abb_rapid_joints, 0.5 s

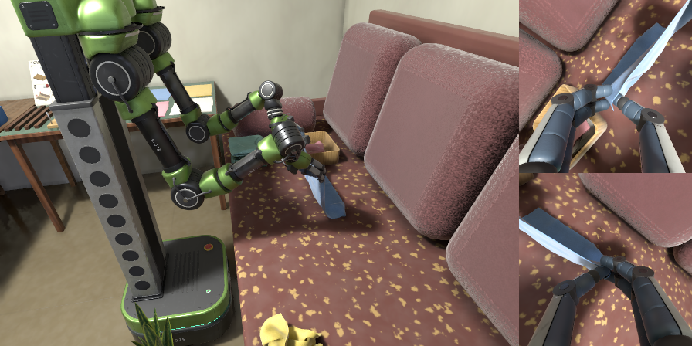R joints 10 11 114 38 -112 43, 606 -224 875, 71 7 -71, 50 -75 43, 0, tips 0 -2 143, 12 1 146, -12 2 147. L joints -16 15 109 31 -107 49, 602 10 873, 66 -23 -72, -69 -57 -45, 0, tips 0 12 146, 12 1 139, -12 0 140. Torso joints 519. Base. Camera 322 -1043 1454, 9 83 -55, 99 -14 -5
T_ROB_R: MoveAbsJ [10.1,10.5,114.4,37.7,-111.6,42.7], vmax, fine, tool0;
T_ROB_R: g_MoveTo 0.0;
T_ROB_R: Set_thumb [0.0,-1.9,143.2];
T_ROB_R: Set_index [11.5,1.3,145.9];
T_ROB_R: Set_middle [-11.5,2.3,146.9];
T_ROB_L: MoveAbsJ [-16.0,14.7,109.1,31.4,-106.9,48.6], vmax, fine, tool0;
T_ROB_L: g_MoveTo 0.0;
T_ROB_L: Set_thumb [0.0,11.7,145.8];
T_ROB_L: Set_index [11.5,0.7,139.2];
T_ROB_L: Set_middle [-11.5,-0.2,140.2];
Set_torso [518.6];
Set_base [0.0,0.0,0.0];

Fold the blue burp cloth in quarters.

T_ROB_R: MoveAbsJ [11.5,0.8,118.3,36.6,-111.8,40.5], vmax, fine, tool0;
T_ROB_R: Set_thumb [0.0,19.9,129.6];
T_ROB_R: Set_index [11.5,-17.1,134.8];
T_ROB_R: Set_middle [-11.5,-18.2,134.7];
T_ROB_L: MoveAbsJ [-18.0,5.4,113.0,32.1,-105.1,49.8], vmax, fine, tool0;
T_ROB_L: Set_thumb [0.0,8.5,144.7];
T_ROB_L: Set_index [11.5,4.2,137.6];
T_ROB_L: Set_middle [-11.5,2.2,138.9];
Set_base [0.1,0.0,0.0];
